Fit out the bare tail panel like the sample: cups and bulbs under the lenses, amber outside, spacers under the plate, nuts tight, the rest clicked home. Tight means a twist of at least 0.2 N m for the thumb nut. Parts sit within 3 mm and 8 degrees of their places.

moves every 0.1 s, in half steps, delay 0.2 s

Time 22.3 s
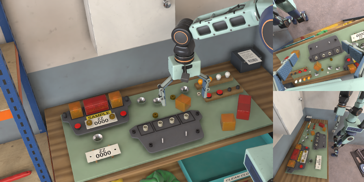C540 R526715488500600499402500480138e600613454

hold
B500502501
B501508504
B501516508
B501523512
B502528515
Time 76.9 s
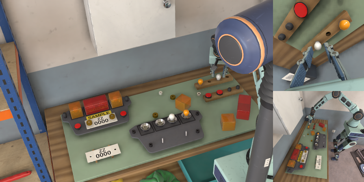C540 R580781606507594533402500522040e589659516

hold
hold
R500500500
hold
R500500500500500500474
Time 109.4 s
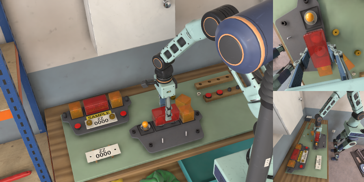C540 R510771533500600500470500595055e553638489

hold
hold
R500514500
R503528500
R503528500
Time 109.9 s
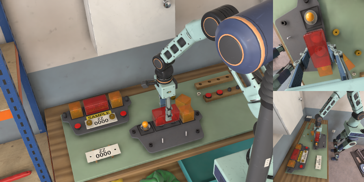C540 R510771533500600500470500595055e552639489

R500518500
R499516498
R500520500
R500524500
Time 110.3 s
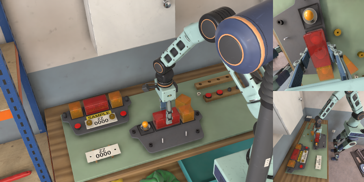C540 R510777533500600500470500595055e551641491

R500532500
hold
R502532499
hold
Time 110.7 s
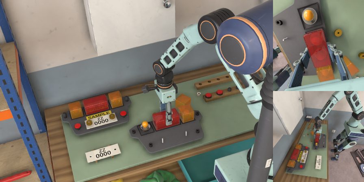C540 R510778533500600499470501595055e550642492

hold
R500514500
R500500500
R502496499
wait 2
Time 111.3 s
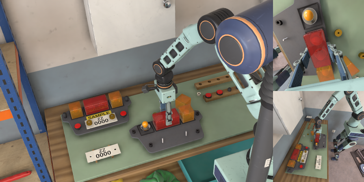C540 R510778533500600499470501595055e550642491

R500496500501500502512
hold
hold
hold
hold
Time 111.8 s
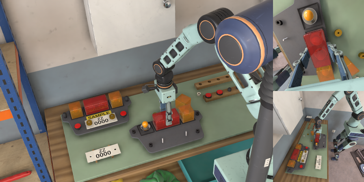C540 R510777533500600500470500595067e550641491

hold
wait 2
R500480500
R501458502
R505446506500498500500
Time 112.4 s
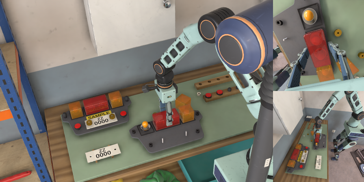C540 R510774533500600500470500595067e551640490

R512450514499494498500
R526462539499482498503
R541478560500470500500
R549494572500466500500e540514540
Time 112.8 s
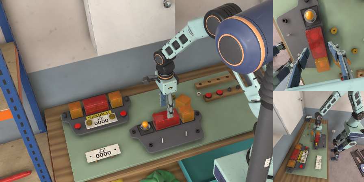C540 R513765537500600500464500593069e556636488

R550502573500466500500e538522544
R549508572500466500500e534526542
R549512569502466499500e532528541
R544518563502470499500
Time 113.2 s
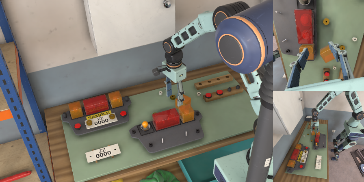C540 R524765552500600499441500581070e564640497

R534526552500474500503
R520526530500484500500
R508524512502492499500
R500514503
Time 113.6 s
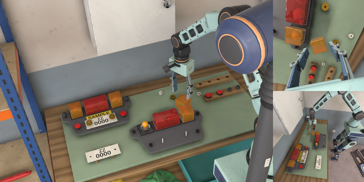C540 R531770564500600499427501568070e569647505

hold
R500502500
hold
hold
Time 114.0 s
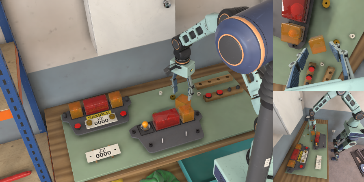C540 R531772564500600500426500567073e568648505

hold
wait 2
R504520499
R506542498
R503548497
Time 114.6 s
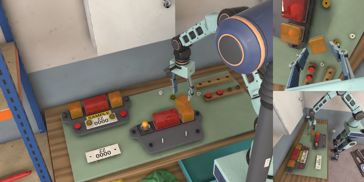C540 R531773564500600500426500567073e568648506

R502542499
R500526500
R500514500
hold
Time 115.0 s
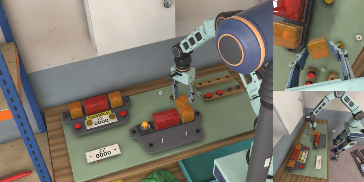C540 R532782563500600500426500567073e566653508

R500502500
hold
hold
R500500500500500500471
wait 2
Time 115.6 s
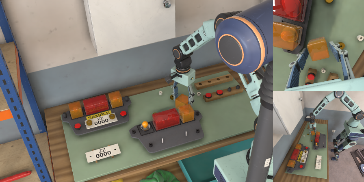C540 R532783563500600500426500567073e566653509

hold
hold
hold
hold
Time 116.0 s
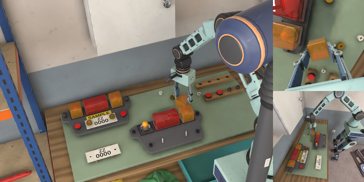C540 R532783563500600500426500567055e566653509

hold
R499472498500502500500
R496444498500506500500
R488420489500512500500
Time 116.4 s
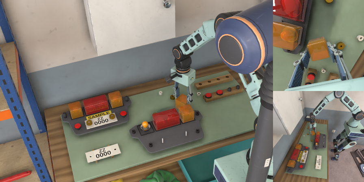C540 R532782563500600500426500567055e567652508

R476412478500518500500
R456420464498522501500
R441436453498522501500
R431462441500520500500e473474463
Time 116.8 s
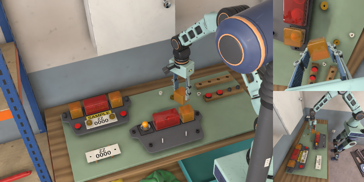C540 R528765560500600501434500575055e566641499

R425480438500520500500
R420492435500522500500
R420500435498522501500
R421502436498522501500
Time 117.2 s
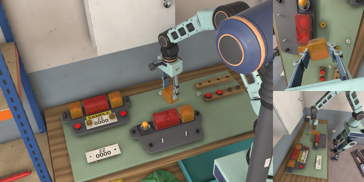C540 R510757545500600500449500586055e558637491

R423504435498520501500
R423514435500520500500
R428526441501520502500
R450542461501514502500
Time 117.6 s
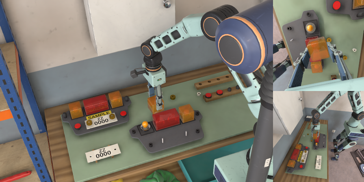C540 R496758533500600500461500592055e548638485

R477556480498508501500
R493550495
R499532498
R500514500
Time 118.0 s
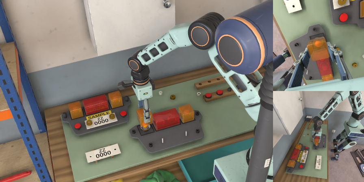C540 R487768525500600499470501595055e541643484

R501506502
hold
hold
R500500500502500499500
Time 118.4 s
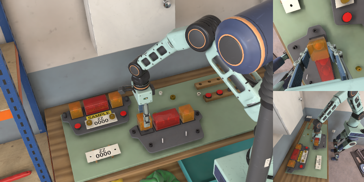C540 R487771525500600499470500595055e540644485

hold
hold
R502514499
R503526500
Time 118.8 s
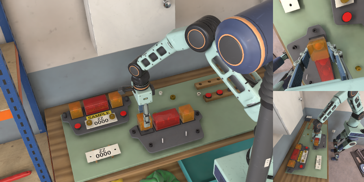C540 R487771525500600500470500595055e540644485

R503526500
R501518502e499510511
R500518500
R500520500
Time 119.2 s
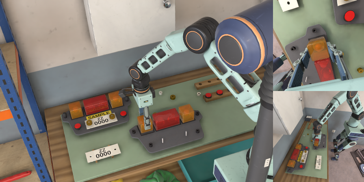C540 R487776525500600500470500595055e539647486

R500522500
R501530502
R501532502
hold
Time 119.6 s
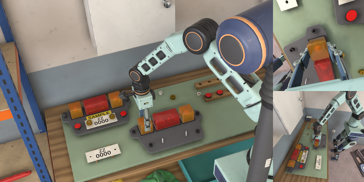C540 R487778525500600500470500595055e538648487

hold
R500512500
R500498500
R500496500
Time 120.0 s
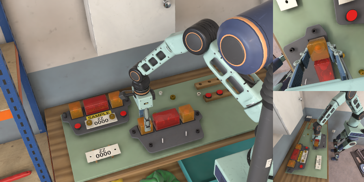C540 R487778525500600500470501595055e538648487

hold
hold
R500496500500500500513
hold
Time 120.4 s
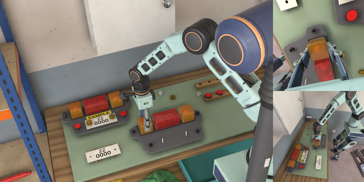C540 R487778525501600500470501595055e538648487

hold
hold
hold
hold
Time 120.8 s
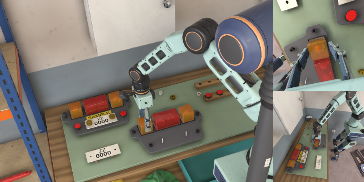C540 R487777525501600500470501595068e538647487

R502478499
R501456502
R504446510500504503497
R509450526500508506493
R520464557496516511500
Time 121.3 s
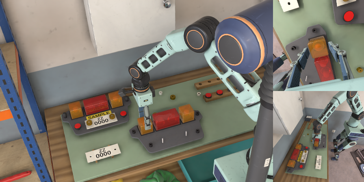C540 R487770526500600500471500596068e541643485

R529484583494522518493
R534498598496526522500
R534504598498528523494
R531506594500528524500e557522554
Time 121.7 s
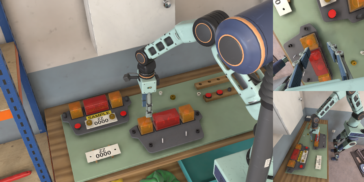C540 R492765540490599498483500599055e551643493

R532508599500528524495e560526554
R532510599501528523500e555530548
R533510596503528521495
R533512596504528523500
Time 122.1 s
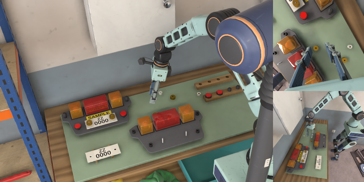C540 R499766561472596501505500600045e562649504

R531516594507528523496
R529524583507524520500
R522530565506520516500
R513532539505514512500
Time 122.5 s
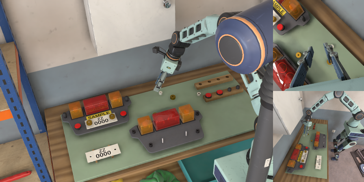C540 R505769582458590511526500597035e572657513

R503526516502508506500
R501516504
R498506501
hold
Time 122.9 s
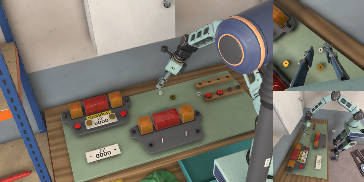C540 R508775590453587517535501594035e575663516

hold
R500524500
R500546500
R500554500
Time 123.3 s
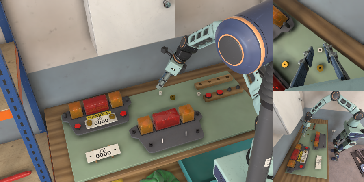C540 R508776590453587517535500594035e575664517

R498544501
R500530500
R500516500
hold
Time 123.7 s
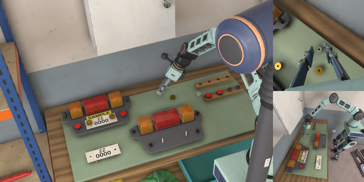C540 R507786590453587517535501594035e575671519

hold
hold
R499502498500500500479
hold
R500500500
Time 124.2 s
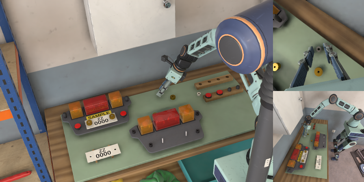C540 R508787590453587517535500594035e575671519

hold
hold
R500500500
R500500500500500500497
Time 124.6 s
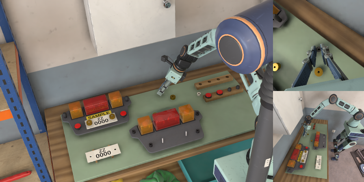C540 R508787590453587517535500594016e575671519

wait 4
R500472497500496500500
R502442493500492500500
R507420478500486500500
R513418457500478500500e537438476
R520430435500474500500
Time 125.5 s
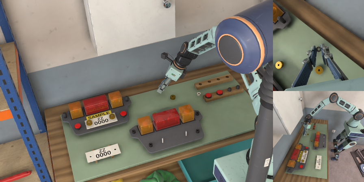C540 R508777587452587514529500596016e577663517

R527450418500474500500
R528472407497474500500
R530486403497474500500
R532496399497474500500
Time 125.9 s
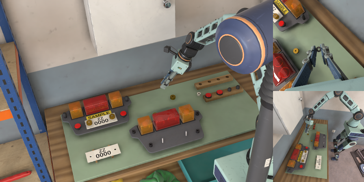C540 R513765571450587506510499599016e587650510

R533500400497474500500
R532502399497474500500
R532502399498474501500e543476476
R531500402498474501500e540480476
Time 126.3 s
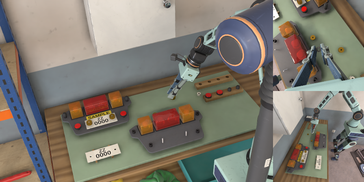C540 R521764548450587496491499600016e595642503

R533502400499474498500e534480476
R531506402499474498500e529484478
R530514406497474500500
R524530421497478500500
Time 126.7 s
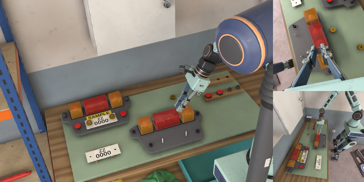C540 R528765527452587487472499596016e603637498

R517540443497482500500
R511540467497486500500
R505530488
R502518499
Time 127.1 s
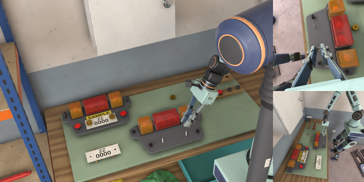C540 R532772513454586479459500591016e606640500

R500508500
hold
hold
hold
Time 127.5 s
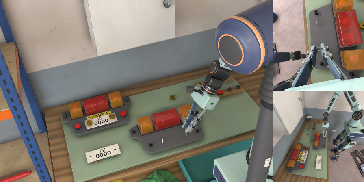C540 R532774513454586479458500591016e606641501

R497504503
R495510504
R495516504
R498518501
R500520500
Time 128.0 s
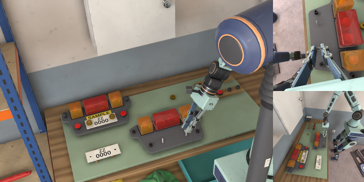C540 R532776514454586479458500591016e605643503

R500522500
R500522500
R500520500
R500512500
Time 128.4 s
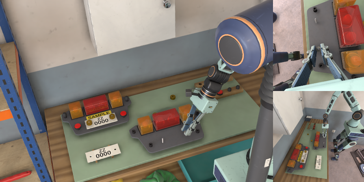C540 R531780514454586479458500591016e605647506

hold
hold
R500502500502500499513
hold
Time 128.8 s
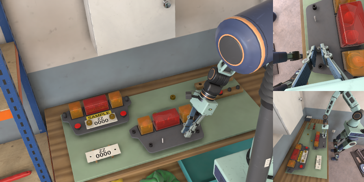C540 R531782514454586479458500591016e605648507

hold
hold
hold
hold
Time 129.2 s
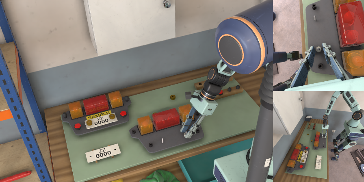C540 R531782514455587479458500591029e605647507

R500474500
R501446504500504497500
R508426525503518492500
R515420551504532486500
R524436577504538483500e462442443
